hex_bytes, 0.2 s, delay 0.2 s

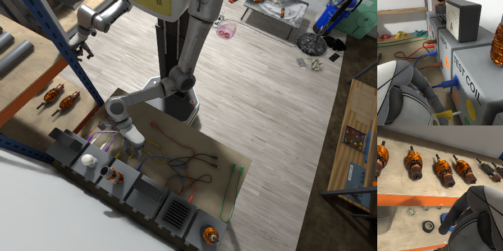R -510 874 756, 9 98 -19, -90 0 -44, 13, tips 16 30 122, 18 72 124, 7 47 80, -11 44 71. L -187 847 207, -22 85 -47, -90 1 43, 0, tips 18 -40 122, 19 -62 124, 7 -49 67, -11 -47 60. Base. Camera 1720, 7 92 39, 100 -8 0

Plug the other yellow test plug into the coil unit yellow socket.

800800800800800800DE180080080080080080080080080080080080082C8038127E67D4823FFF800800800800800800800800800800800800800800800
